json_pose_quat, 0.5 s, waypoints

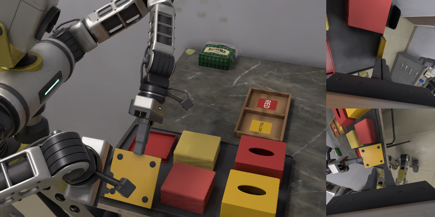R 333 -233 171, 2 62 -79, -3 -79 -62, 20. L 346 -48 113, -8 -63 -78, -8 -77 63, 2. Base. Camera 594 -834 756, -20 82 -54, 97 24 1
{"right": {"position": [0.333, -0.233, 0.171], "rotation": [0.327, -0.945, 0.018, -0.005], "gripper": 0.020}, "left": {"position": [0.346, -0.048, 0.113], "rotation": [0.334, 0.941, -0.052, -0.023], "gripper": 0.002}, "base": [0.000, 0.000, 0.000]}

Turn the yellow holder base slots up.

{"right": {"position": [0.333, -0.234, 0.171], "rotation": [0.328, -0.945, 0.018, -0.005]}, "left": {"position": [0.346, -0.050, 0.148], "rotation": [0.290, 0.919, 0.241, -0.117], "gripper": 0.001}}
